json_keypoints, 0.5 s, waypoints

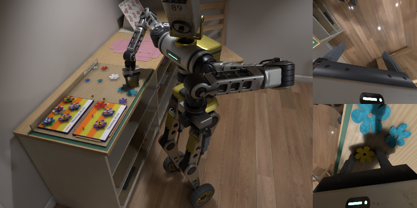R 164 -417 27, 0 0 -100, 98 -19 0, 62. L 323 429 349, 0 0 -100, 0 100 0, 110. Base. Camera 690 855 949, -37 -68 -63, -86 51 -4
{"right": {"points": [164.5, -416.8, 147.3, 124.2, -408.9, 27.4, 204.3, -424.4, 27.2]}, "left": {"points": [323.0, 428.6, 469.2, 323.0, 493.7, 349.3, 323.2, 363.7, 349.2]}, "base": [0.0, 0.0, 0.000]}

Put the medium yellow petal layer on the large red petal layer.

{"right": {"points": [164.3, -416.7, 147.4, 127.1, -409.4, 27.4, 201.2, -423.8, 27.3]}, "base": [-0.1, 0.0, 0.000]}
